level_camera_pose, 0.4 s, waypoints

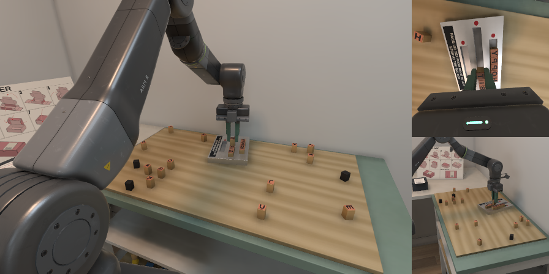R 84 350 772, 0 100 1, 98 0 -21, 17. Camera 423, -2 41 91, 100 4 0
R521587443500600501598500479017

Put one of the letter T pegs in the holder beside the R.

R521593442500600501598500479000
